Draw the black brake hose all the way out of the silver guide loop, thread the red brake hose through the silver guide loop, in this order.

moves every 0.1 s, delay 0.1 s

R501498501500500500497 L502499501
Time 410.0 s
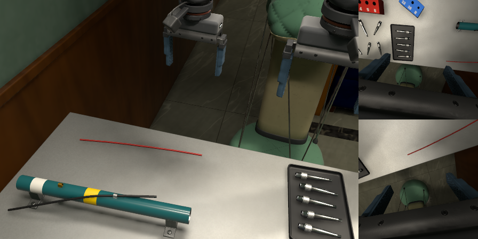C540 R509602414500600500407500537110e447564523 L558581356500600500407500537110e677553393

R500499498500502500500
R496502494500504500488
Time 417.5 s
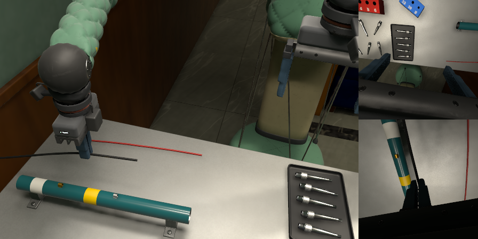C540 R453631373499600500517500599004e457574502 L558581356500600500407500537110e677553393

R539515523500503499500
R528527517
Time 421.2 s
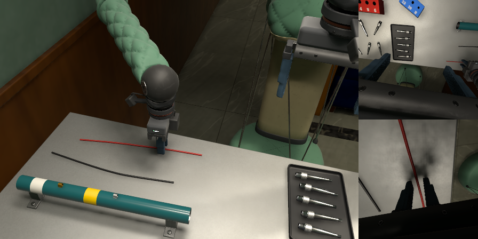C540 R490664409500600500519500598022e446588526 L558581356500600500407500537110e677553393

hold
R502498501500500500478
hold
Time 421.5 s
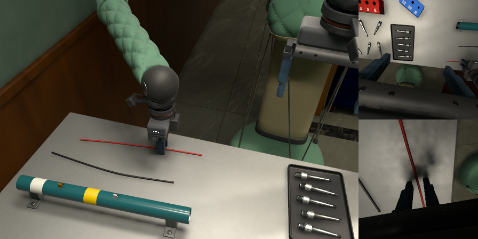C540 R490664408500600500519500598022e446588526 L558581356500600500407500537110e677553393

hold
hold
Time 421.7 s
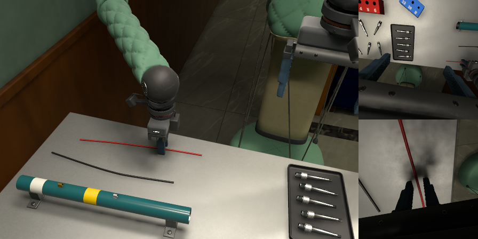C540 R490664408500600500519500598021e446588526 L558581356500600500407500537110e677553393

hold
hold
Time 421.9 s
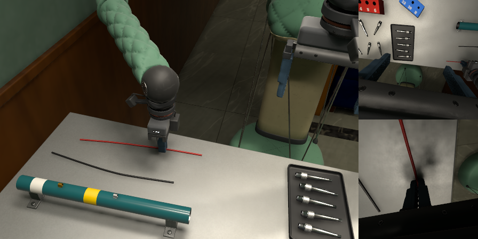C540 R490664408500600500519500598004e446588526 L558581356500600500407500537110e677553393

hold
R501494500
R501488500
R501478501
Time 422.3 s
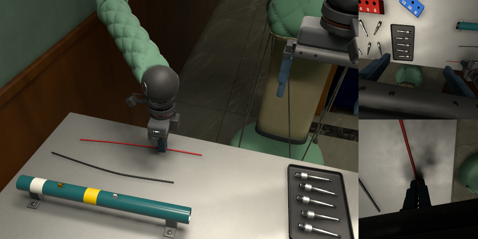C540 R490663408500600500519500598004e446587526 L558581356500600500407500537110e677553393

R501469501
R499460499e501485494
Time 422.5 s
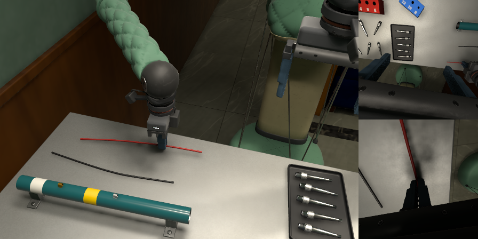C540 R490659408500600500519500598004e445586526 L558581356500600500407500537110e677553393

R495454496
R485456488
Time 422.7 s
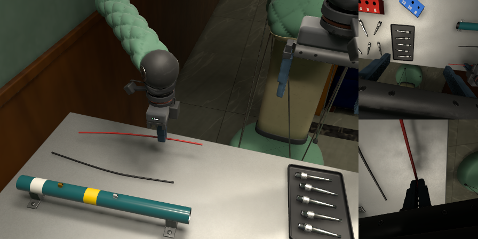C540 R489648408500600500519500598004e445580526 L558581356500600500407500537110e677553393

R474466480500501501500
R466480472500501502500
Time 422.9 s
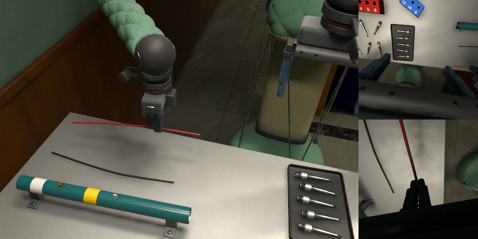C540 R487642406500600500519500598004e445579526 L558581356500600500407500537110e677553393

R461491468
R461497468500501502500
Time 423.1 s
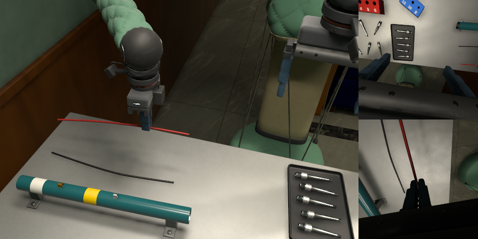C540 R479637399499600500520500598004e446577522 L558581356500600500407500537110e677553393

R461498469500501503500
R460498469e516500466
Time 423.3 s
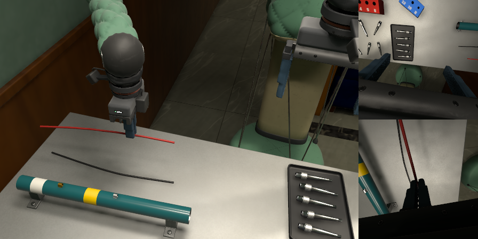C540 R468637390498600501520500598004e450577515 L558582356500600500407500537110e677553393

R460498469500500503500
R460497468
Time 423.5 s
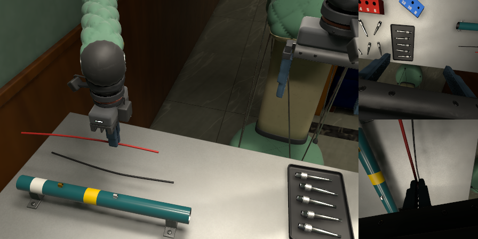C540 R461637385497600501520499598004e451576512 L558581356500600500407500537110e677554393

R460498467500501503500
R463500470
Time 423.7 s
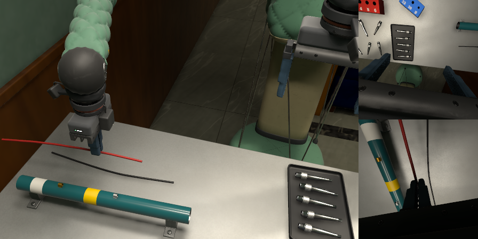C540 R452636378496600502520499598004e455576505 L558581356500600500407500537110e677554393

R468502474499500503500
R477509480
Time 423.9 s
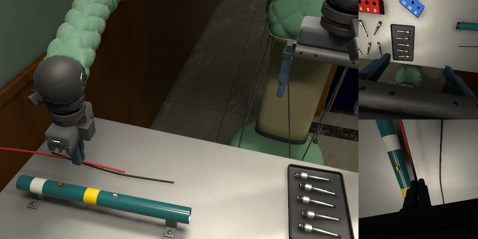C540 R442637369495600502522499598004e461576494 L558582356500600500407500537110e677554393

R488516486500500502500
R496516493
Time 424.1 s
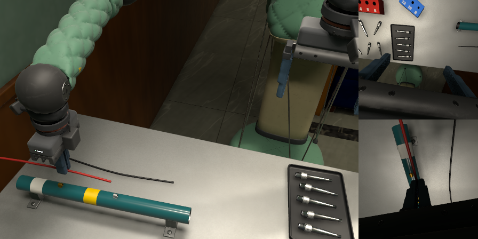C540 R437640365494600502522500598004e465578490 L558581356500600500407500537110e677554393

R502511498
hold
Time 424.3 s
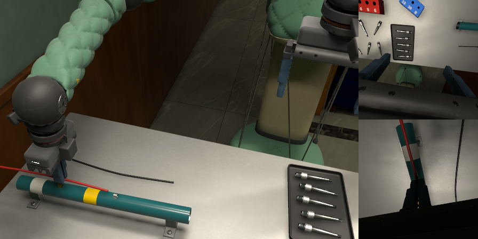C540 R436643364493600502522500598004e465580489 L558581356500600500407500537110e677554393

hold
R502498501
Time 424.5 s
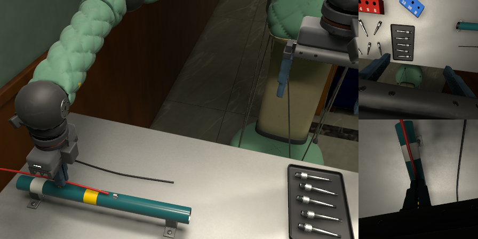C540 R437644364493600502522500598004e465580489 L558581356500600500407500537110e677554393

hold
hold
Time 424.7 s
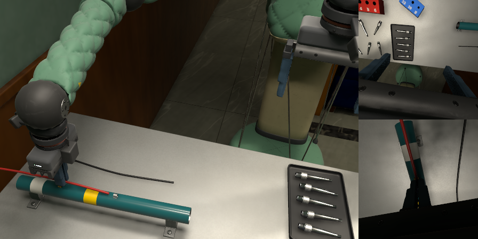C540 R437644364493600502521500598004e465580489 L558581356500600500407500537110e677554393

hold
hold
R503498501
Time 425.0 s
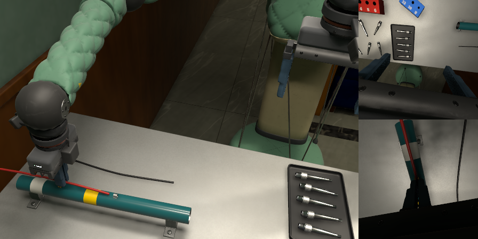C540 R437644364493600502521500598004e465580489 L558581356500600500407500537110e677554393

R506498500
R508498499
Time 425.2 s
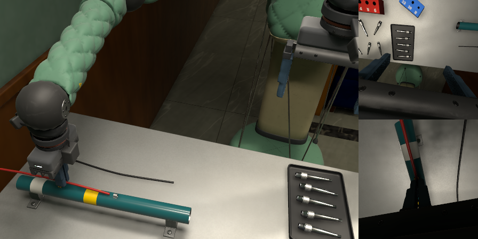C540 R437644364493600502522500598004e465580489 L558581356500600500407500537110e677554393

R509498499
R509498499
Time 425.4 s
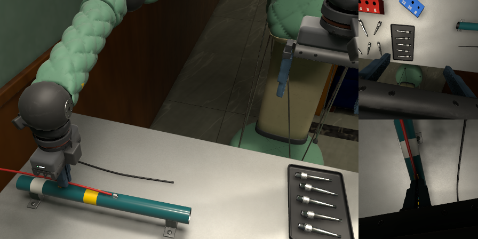C540 R439644363493600502522500598004e466580489 L558581356500600500407500537110e677554393

R509498499
R511499499499499500500
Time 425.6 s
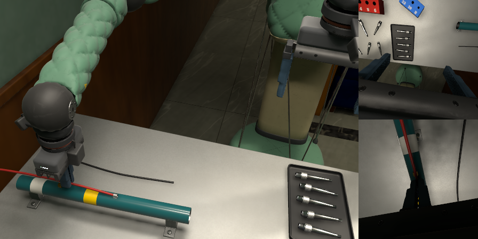C540 R441644363493600502522500598004e466580489 L558581356500600500407500537110e677554393

R514499498499498500500
R519500496500497499500
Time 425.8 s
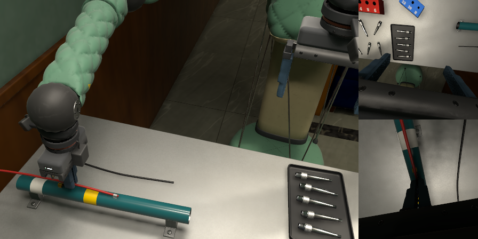C540 R443645362493600501521501598004e466580489 L558581356500600500407500537110e677554393

R525501494500496498500
R529501493500495498500
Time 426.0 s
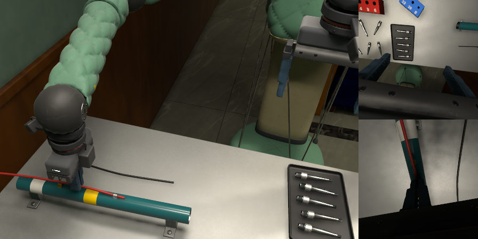C540 R447645361494600501518500598004e466580488 L558581356500600500407500537110e677554393

R529501493500495498500
R527500494499495498500
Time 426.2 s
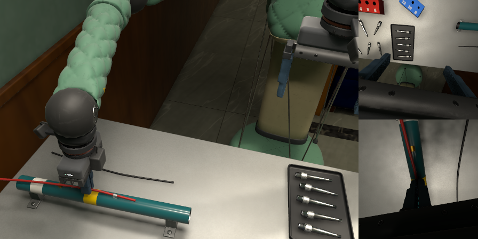C540 R453646359495600501514500599004e467581487 L558581356500600500407500537110e677554393

R523500495499496499500
R517499497500497499500
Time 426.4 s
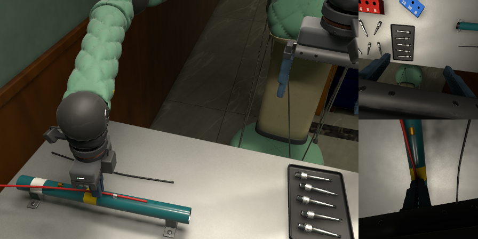C540 R459647358497600500510501599004e468582486 L558581356500600500407500537110e677554393

R511499498
R505498500
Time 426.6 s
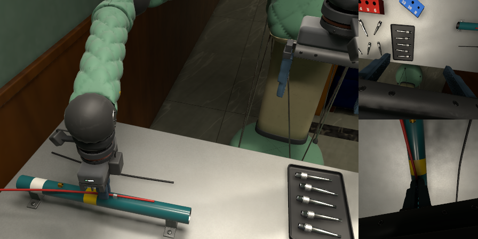C540 R462647357497600500509500600004e468582485 L558581356500600500407500537110e677554393

hold
hold
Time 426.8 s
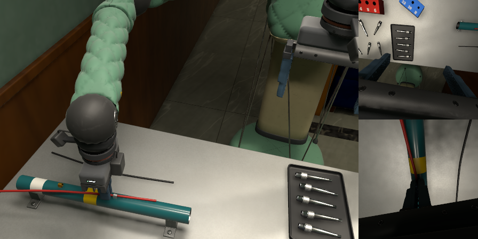C540 R462647357497600500509500600004e469582485 L558581356500600500407500537110e677554393

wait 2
R502498500500499500526
hold
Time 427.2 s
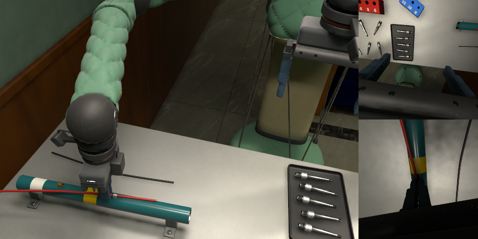C540 R462647357497600500509500600004e469582485 L558581356500600500407500537110e677554393

hold
hold
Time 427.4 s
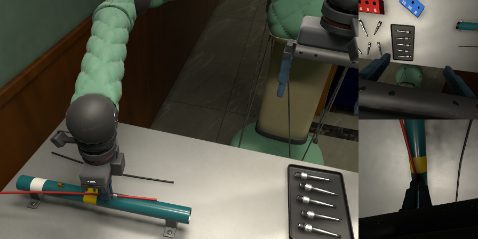C540 R462647357497600500508500600027e469582485 L558581356500600500407500537110e677554393

R501497501
R501492501
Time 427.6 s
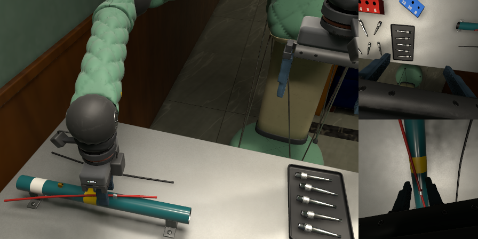C540 R462647357497600500508500600030e469582485 L558581356500600500407500537110e677554393

R502485502
R503474503
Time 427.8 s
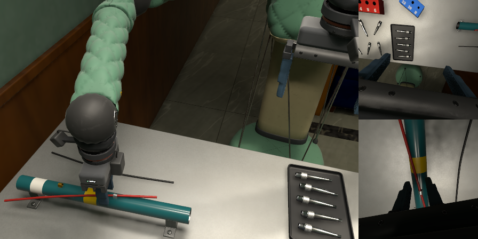C540 R462646357497600500508500600030e469582485 L558581356500600500407500537110e677554393

R504464504500501500511
R507456507
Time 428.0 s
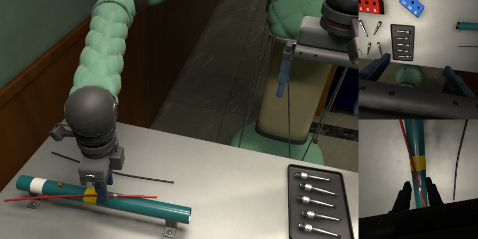C540 R462639357497600500508500600030e468577486 L558581356500600500407500537110e677554393

R509452510500500500518
R509455511
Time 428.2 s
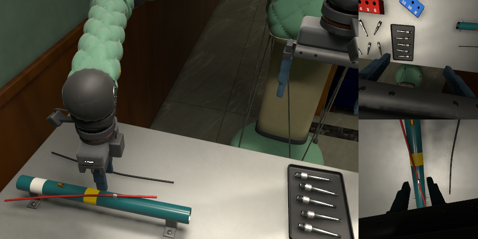C540 R464632358497600500509500600041e467575487 L558581356500600500407500537110e677554393

R509462510
R508471507
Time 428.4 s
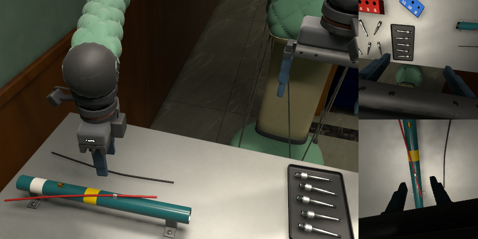C540 R465622361497600500509500600048e465571489 L558581356500600500407500537110e677554393

R504482505
R503492503
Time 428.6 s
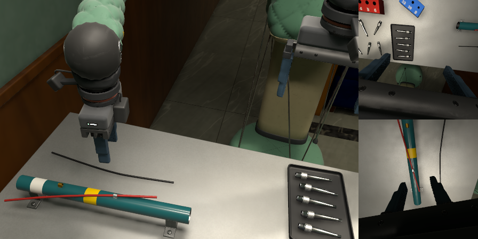C540 R467616362497600500509500600048e465568490 L558581356500600500407500537110e677554393

R502496501500500500503
hold
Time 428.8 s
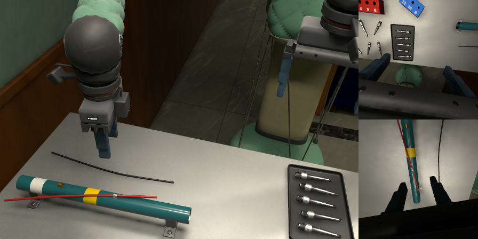C540 R467614363497600500509500600048e465568491 L558581356500600500407500537110e677554393

hold
hold
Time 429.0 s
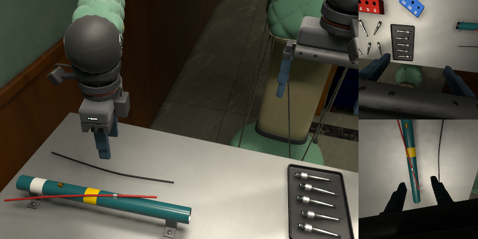C540 R467614362498600500509500600051e465567490 L558581356500600500407500537110e677554393

hold
hold
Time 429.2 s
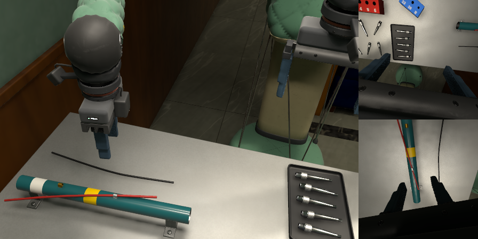C540 R467614363497600500509500600051e465567491 L558581356500600500407500537110e677554393

hold
hold
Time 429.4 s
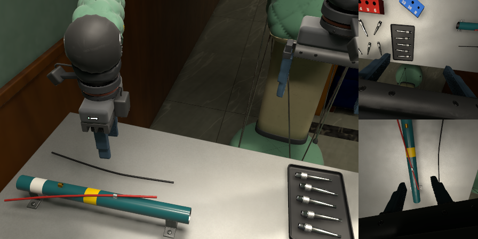C540 R467614363497600500509500600051e465567491 L558581356500600500407500537110e677554393

hold
hold
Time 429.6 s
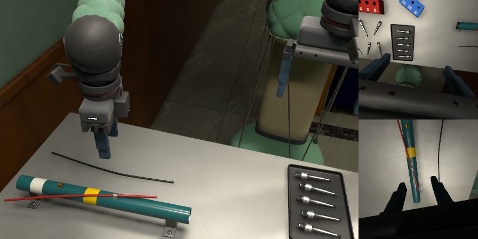C540 R467614363498600500509500600051e465567490 L558581356500600500407500537110e677554393

hold
hold
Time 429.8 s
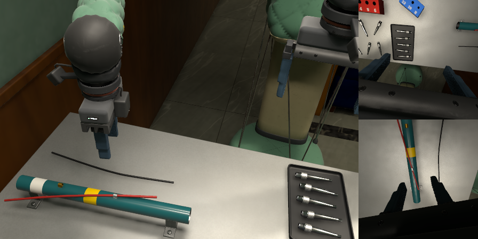C540 R467614363498600500509500600051e465567490 L558581356500600500407500537110e677554393

done
